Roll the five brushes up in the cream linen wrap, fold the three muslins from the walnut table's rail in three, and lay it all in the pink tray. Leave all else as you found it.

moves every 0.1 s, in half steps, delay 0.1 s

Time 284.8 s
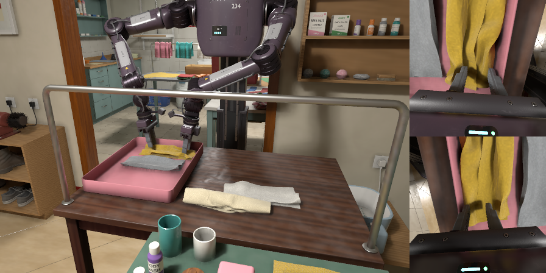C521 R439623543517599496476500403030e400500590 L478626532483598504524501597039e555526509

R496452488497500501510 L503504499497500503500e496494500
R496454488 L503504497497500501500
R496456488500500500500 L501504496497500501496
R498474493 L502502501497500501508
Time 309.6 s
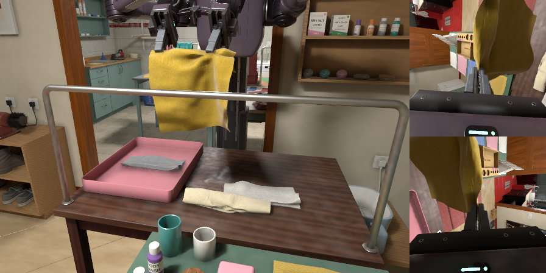C521 R468516440491561422485421440003e417480542 L501516432470561426515579560003e593451497

hold
hold
hold
hold
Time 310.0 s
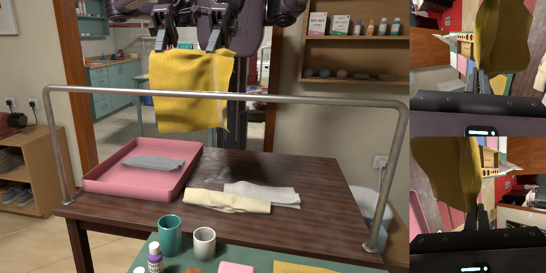C521 R468516440491561422485421440003e417480542 L501516432470561426515579560003e593451497

hold
hold
hold
hold
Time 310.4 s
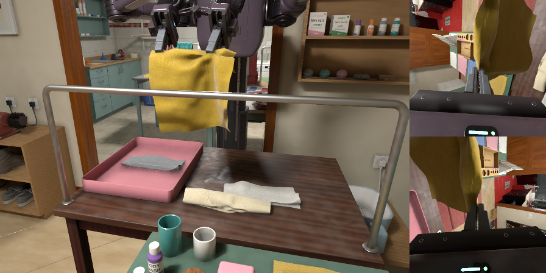C521 R468516440491561422485421440003e417480542 L501516432470561426515579560003e593451497

hold
hold
hold
hold
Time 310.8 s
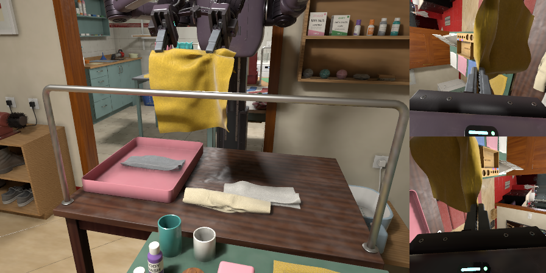C521 R468516440491561422485421440003e417480542 L501516432470561426515579560003e593451497

hold
hold
hold
hold
hold
